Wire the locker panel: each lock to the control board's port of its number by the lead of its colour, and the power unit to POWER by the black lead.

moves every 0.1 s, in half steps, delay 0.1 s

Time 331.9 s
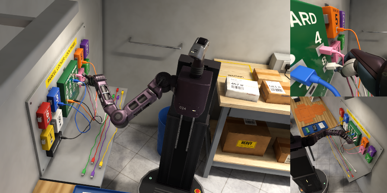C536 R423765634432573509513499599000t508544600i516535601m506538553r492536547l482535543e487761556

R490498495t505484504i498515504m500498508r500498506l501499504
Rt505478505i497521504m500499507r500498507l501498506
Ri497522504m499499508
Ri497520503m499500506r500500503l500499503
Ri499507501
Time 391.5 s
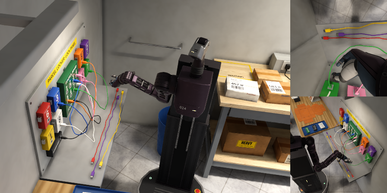C536 R465781679438507578490598483012t513522604i513557606m505536562r492534554l481533549e553778648

R503510460463518509500e503418569
R501510457463518509500e495438548
R500510455464516511500e493458530
R500508458464516511500e490474518
R501508460464516511500e492486510
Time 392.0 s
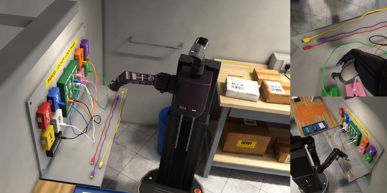C536 R466785669449528581477587456012t513522604i513557606m505536562r492534555l482533550e553764659

R501508460463518509500e490496504
R501508460463518509500e492506498
R501508460464518511500e495512492
R501508460466516509500e500506496
R501508460464516511500e502500499
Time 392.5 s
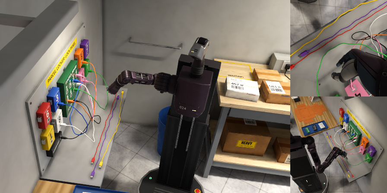C536 R466788659459550576461566436012t513522604i513557606m505536562r492534555l482533550e551765659

R502508461464518511500e504498502
R502508461464518511500e507500500
R502510461466518509500e506512491
R501510460466516509500e506528480
R501508460464516511500
